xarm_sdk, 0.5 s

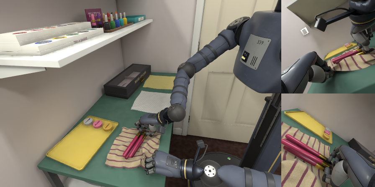R 570 78 478, 24 -9 -97, 86 -43 26, 10, tips 17 29 106, 18 64 108, 7 44 70, -10 41 63, -22 40 56. L 538 250 487, 58 -31 -75, -77 11 -63, 0, tips 14 -41 125, 21 -46 124, 4 -48 126, -13 -47 122, -27 -49 109. Base. Camera 524 623 1021, 8 -86 -50, -100 -6 -6
right.set_servo_cartesian([570.4, 78.2, 478.5, 165.2, -1.4, 63.7])
right.set_gripper_position(85)
right.move_thumb(17.1, 29.5, 106.5)
right.move_index(17.6, 64.3, 107.9)
right.move_middle(6.7, 43.9, 70.1)
right.move_ring(-10.4, 40.7, 63.0)
right.move_little(-22.1, 39.9, 56.2)
left.set_servo_cartesian([538.4, 250.4, 487.4, -139.9, -9.9, -106.3])
left.set_gripper_position(0)
left.move_thumb(14.0, -40.8, 124.8)
left.move_index(21.5, -46.4, 124.3)
left.move_middle(4.0, -48.1, 126.4)
left.move_ring(-12.9, -47.2, 121.6)
left.move_little(-27.1, -49.2, 109.4)
base.move(0.0, 0.0, 0.0)

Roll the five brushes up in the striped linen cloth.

right.set_servo_cartesian([567.0, 76.3, 499.5, 164.9, -1.5, 63.9])
right.move_thumb(17.1, 29.2, 106.3)
right.move_index(17.6, 64.6, 107.9)
right.move_middle(6.7, 44.0, 73.8)
right.move_ring(-10.4, 40.8, 64.8)
right.move_little(-21.1, 39.9, 58.8)
left.set_servo_cartesian([538.5, 250.5, 487.3, -139.9, -9.9, -106.3])
left.move_thumb(17.8, -66.4, 113.6)
left.move_index(19.2, -34.4, 118.6)
left.move_middle(4.8, -40.1, 122.0)
left.move_little(-27.1, -49.6, 109.4)
base.move(0.0, 0.1, 0.0)
